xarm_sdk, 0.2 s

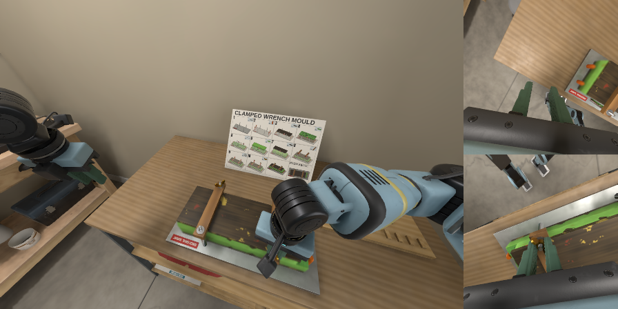R 297 -111 139, -1 0 -100, 42 91 0, 14. L 425 367 269, 21 0 -98, 1 -100 0, 30. Base. Head 0 40. Camera 154 0 582, 77 0 -64, 0 -100 0
right.set_servo_cartesian([297.3, -110.6, 138.9, -179.8, -0.3, 154.9])
right.set_gripper_position(112)
left.set_servo_cartesian([424.7, 366.8, 269.0, -179.8, -12.3, 0.3])
left.set_gripper_position(230)
base.move(0.0, 0.0, 0.0)
head.move(0.1, 40.0)

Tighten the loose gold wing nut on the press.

right.set_servo_cartesian([297.3, -110.6, 138.9, -179.4, 0.0, 128.4])
right.set_gripper_position(0)
left.set_servo_cartesian([424.6, 367.1, 269.1, -179.8, -12.3, 0.3])
base.move(0.0, -0.1, 0.0)
